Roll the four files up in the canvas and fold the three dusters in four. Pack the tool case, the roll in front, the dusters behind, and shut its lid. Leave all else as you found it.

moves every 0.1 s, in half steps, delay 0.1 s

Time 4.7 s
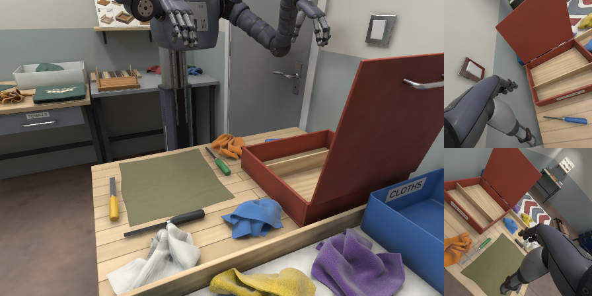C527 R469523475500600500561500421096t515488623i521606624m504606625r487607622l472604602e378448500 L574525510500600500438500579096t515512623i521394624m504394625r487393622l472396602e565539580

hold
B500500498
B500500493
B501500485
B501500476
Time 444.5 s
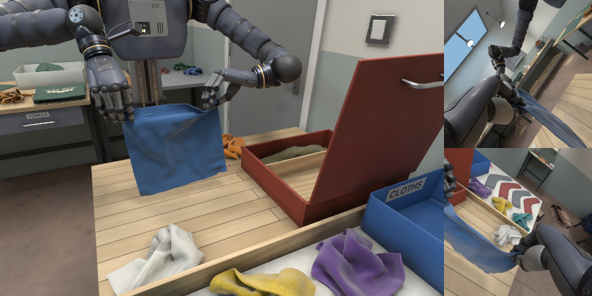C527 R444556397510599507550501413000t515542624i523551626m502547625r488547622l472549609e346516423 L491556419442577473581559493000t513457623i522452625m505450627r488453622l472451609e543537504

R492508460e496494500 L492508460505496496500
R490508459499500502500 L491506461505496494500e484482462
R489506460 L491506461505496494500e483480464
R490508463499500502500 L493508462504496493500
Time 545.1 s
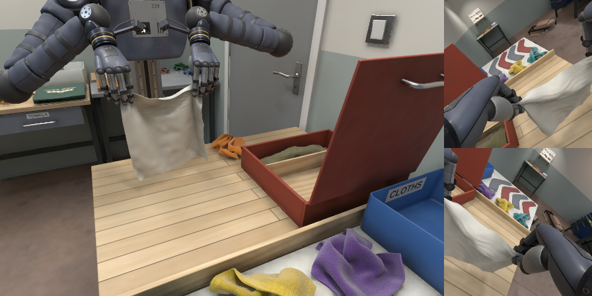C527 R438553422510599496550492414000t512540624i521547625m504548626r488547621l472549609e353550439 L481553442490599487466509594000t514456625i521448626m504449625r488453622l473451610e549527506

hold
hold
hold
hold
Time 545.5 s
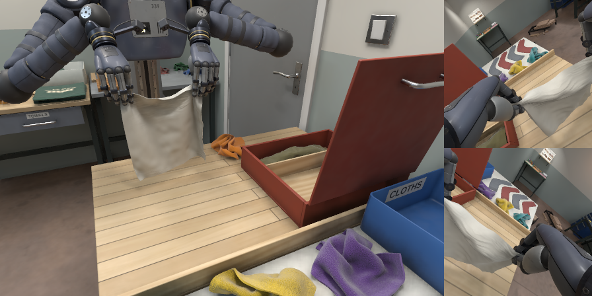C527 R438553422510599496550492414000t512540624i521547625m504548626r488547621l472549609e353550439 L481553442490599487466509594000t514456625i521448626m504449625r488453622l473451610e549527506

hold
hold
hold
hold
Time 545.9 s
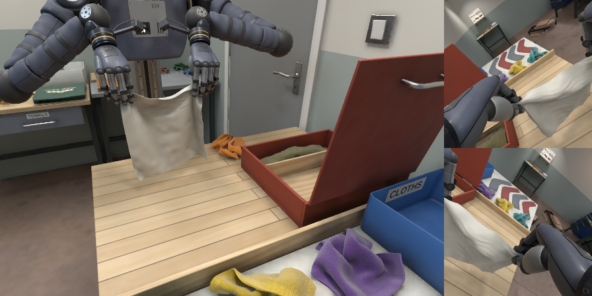C527 R438553422510599496550492414000t512540624i521547625m504548626r488547621l472549609e353550439 L481553442490599487466509594000t514456625i521448626m504449625r488453622l473451610e549527506

hold
hold
hold
hold
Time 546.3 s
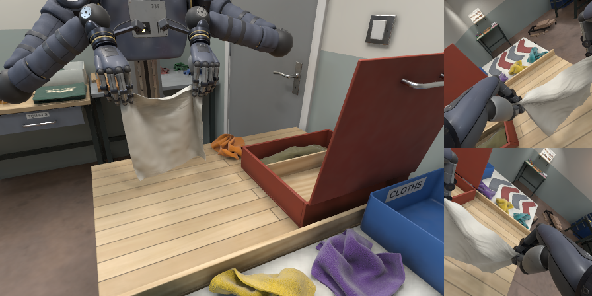C527 R438553422510599496550492414000t512540624i521547625m504548626r488547621l472549609e353550439 L481553442490599487466509594000t514456625i521448626m504449625r488453622l473451610e549527506

hold
hold
hold
hold
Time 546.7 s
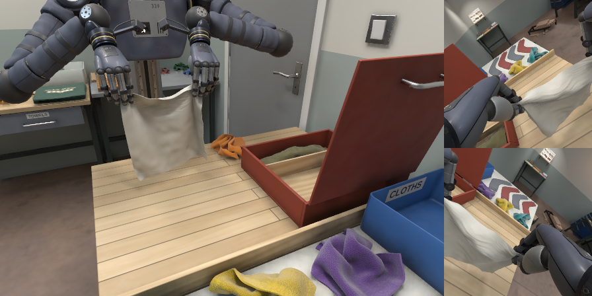C527 R438553422510599496550492414000t512540624i521547625m504548626r488547621l472549609e353550439 L481553442490599487466509594000t514456625i521448626m504449625r488453622l473451610e549527506

hold
hold
hold
hold
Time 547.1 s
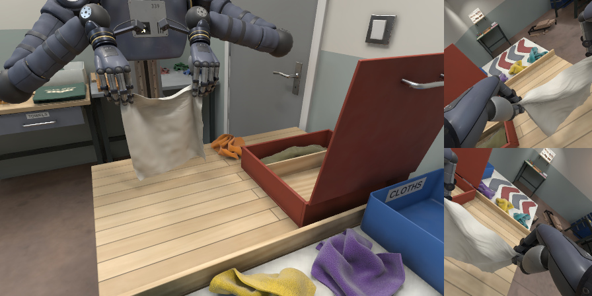C527 R438553422510599496550492414000t512540624i521547625m504548626r488547621l472549609e353550439 L481553442490599487466509594000t514456625i521448626m504449625r488453622l473451610e549527506

hold
hold
hold
R501500498500498500500 L502500501501496498500
R501500498500494500500 L501500503501492498500
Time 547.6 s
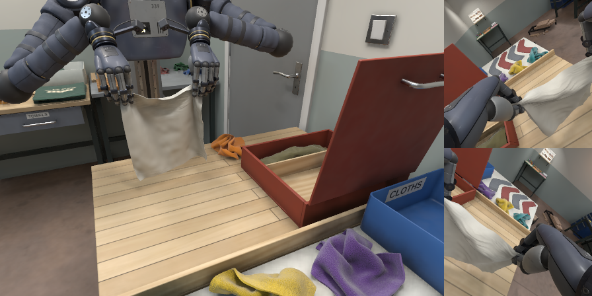C527 R438553422510599496550492414000t512540624i521547625m504548626r488547621l472549609e353550439 L481553442490599487466509594000t514456625i521448626m504449625r488453622l473451610e549527505

R498502499500490500500 L499500502502488496500
R496502498500486500500 L499502502503484495500
R496500498500484500500 L502502501504482493500
R496500498498486499500 L502502501504484493500e484494474
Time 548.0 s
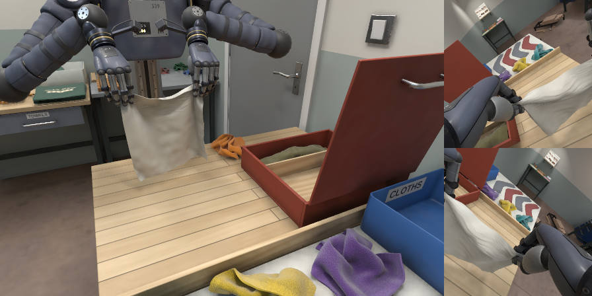C527 R438553422511599497558492419000t512540624i521547625m504548626r488547621l472549609e349549439 L482554443495599488455508589000t514456625i521447626m504449625r488453622l473451610e546528501

R497502496498486499500 L501500503503484495500
R498502499500484500500 L503500504503484495500e486488475
R498500499500484500500e481486497 L501502503503484495500e487482473
R499500497500486500500 L502502501503482495500e487480473
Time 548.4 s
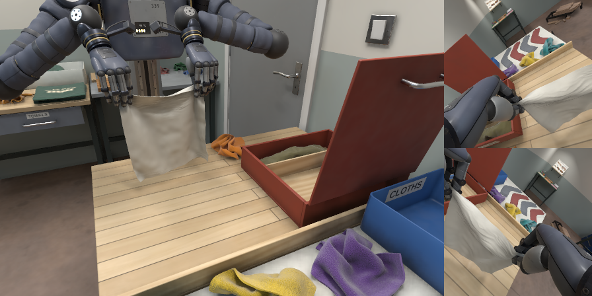C527 R438554421511599498566491425000t512540624i521547625m504548626r488547621l472549609e345547440 L482554443500599490447508584000t514456625i521447626m504450625r488453622l473451610e543525495

R497500496500486500500 L501502503505482496500e485476472
R497500496500486500500 L501500503503484495500e490466472
R498500499500488500500 L501500503503488495500e492464476
R498500499500492500500 L502500501502490496500e496464482
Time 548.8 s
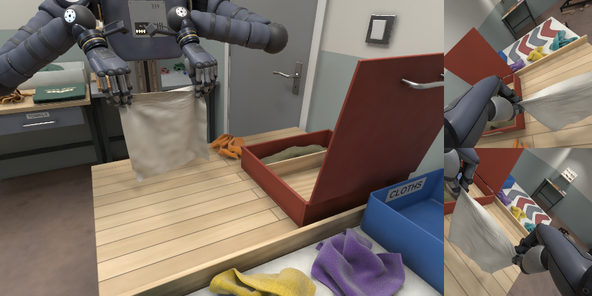C527 R437554421511599499574491433000t512540624i521547624m504549626r488547621l472549609e342545440 L483554444505600492436509577000t514456625i521447626m504450625r488453622l473451610e541519490

R500502500500496500500 L502500501501494498500
hold
R500500500
hold
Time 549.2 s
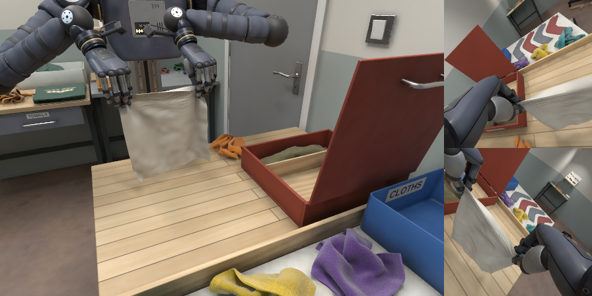C527 R437554421511599499575491434000t512540624i521547624m504549626r488547621l472549609e342545440 L483554444506600493434509575000t514456625i521447626m504450625r488453622l473451610e540516488

L500500500
hold
hold
hold
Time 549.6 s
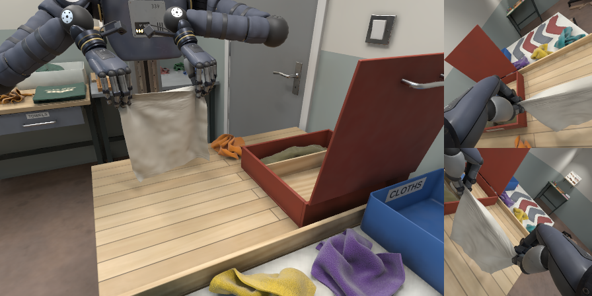C527 R437554421511599499575491434000t512540624i521547624m504549626r488547621l472549609e342545440 L483554444506600493434509575000t514456625i521447626m504450625r488453622l473451610e540517488

hold
hold
hold
hold
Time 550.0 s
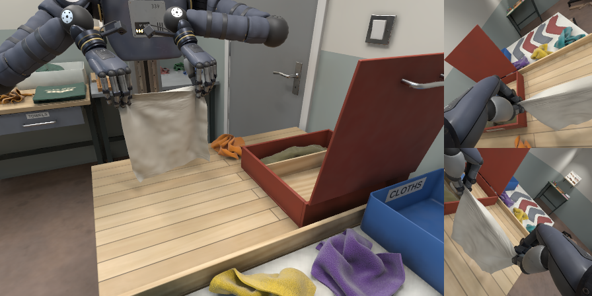C527 R437554421511599499575491434000t512540624i521547624m504549626r488547621l472549609e342545440 L483554444506600493434509575000t514456625i521447626m504450625r488453622l473451610e540517488

hold
R499506502 L502506501e502494501
R500516504502502501500 L501514503502502501500e505490503
R499526506 L500524504502504501500e505488503
R500532509502504501500 L502530505502504501500e512480504
R500534509501504503500 L502532505502504501500e510480503
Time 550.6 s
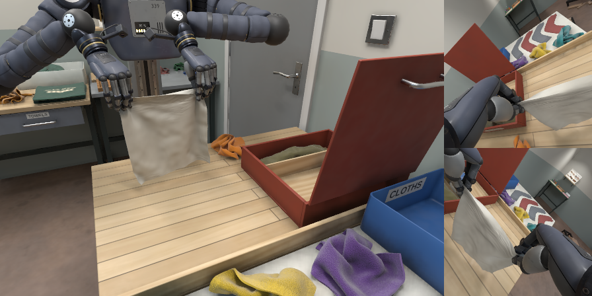C527 R437558422511599500574492433000t512540624i521547625m504549626r488547621l472549609e341547442 L483558444505600494436508576000t514456625i521447626m504450625r488453622l473451610e542514489

R500534509501504503500 L502534505502504501500e506496505
R499534506502506501500 L501534503502504501500e507510508
R497534505502506501500 L499534502503506504500e504510509
R496534500501504503500 L496532498503506504500e505510507
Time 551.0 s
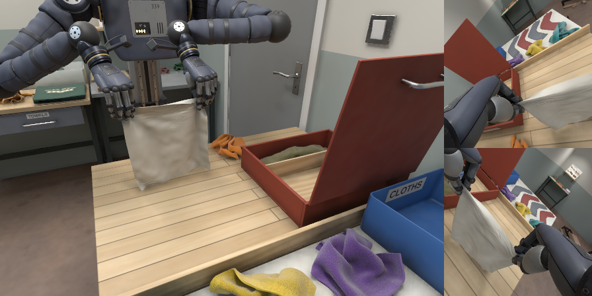C527 R437566423509600501571494430000t512540624i521547625m504549626r488547621l472549609e340549446 L483567445504600495439506579000t514456625i521447626m504450625r488453622l473451610e543514490

R492532494503506504500 L493530492503506504500
R488528485503506504500 L488528485502506505500
R484526478504506502500 L486524479502506505500
R485524476504506502500 L487522477502506505500
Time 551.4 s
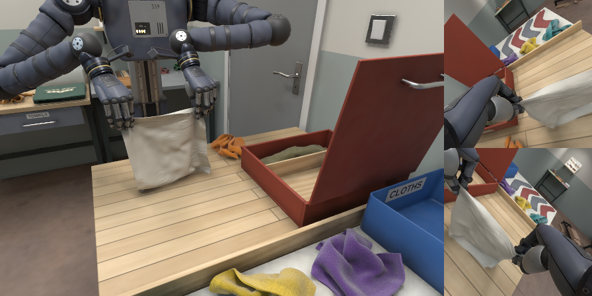C527 R435572421507600503569497427000t512540624i521547625m504549626r488547621l472549609e338550448 L481572443501600497442503581000t514456625i521447626m504450625r488453622l473451610e542517490

R485524476503506504500 L487524477502506505500
R490522477503506504500 L490524477502506505500
R492522476504508502500 L495524475500506504500e496516503
R498522474502508501500 L498522474501506503500e498516504
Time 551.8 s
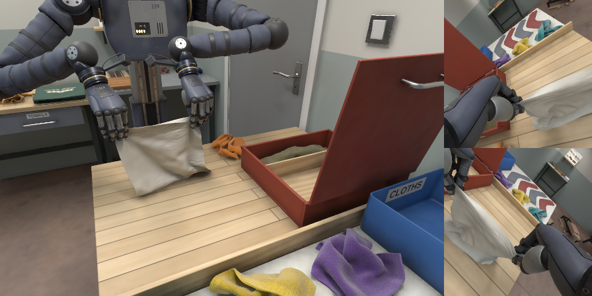C527 R432578415505600505564501424000t513540624i521547625m504549626r488547621l472549609e337550448 L478578437497600498446500584000t514456625i521447626m504450625r488453622l473451610e541520490

R501524473502506501500 L501522473501506503500
R501524473502506501500 L502522471501506503500
R501522473502506501500 L502522474500506504500
R502522471502506501500 L502522474
